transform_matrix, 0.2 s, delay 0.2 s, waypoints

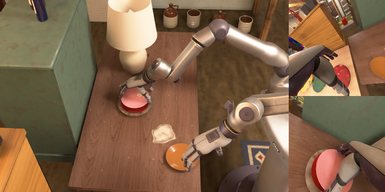R 721 -290 47, 6 1 -100, 90 -44 5, 106, tips 17 -22 129, 29 119 135, 5 120 135, -18 118 133. L 538 245 285, 0 0 -100, -99 -11 0, 106, tips 17 12 136, 28 -115 137, 5 -116 138, -18 -116 134. Camera 802 874 1286, -8 -68 -72, -99 14 -3
right matrix: 0.441 0.896 0.055 0.721 0.897 -0.443 0.008 -0.290 0.031 0.046 -0.998 0.047; gripper: 0.106; thumb: 0.017 -0.022 0.129; index: 0.029 0.119 0.135; middle: 0.005 0.120 0.135; ring: -0.018 0.118 0.133
left matrix: 0.114 -0.993 0.004 0.538 -0.993 -0.114 0.001 0.245 -0.001 -0.004 -1.000 0.285; gripper: 0.106; thumb: 0.017 0.012 0.136; index: 0.028 -0.115 0.137; middle: 0.005 -0.116 0.138; ring: -0.018 -0.116 0.134

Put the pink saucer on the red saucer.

right matrix: 0.442 0.895 0.055 0.724 0.897 -0.443 0.007 -0.285 0.031 0.046 -0.998 0.040; thumb: 0.015 -0.018 0.131; index: 0.029 0.112 0.137; middle: 0.005 0.116 0.136; ring: -0.018 0.115 0.134
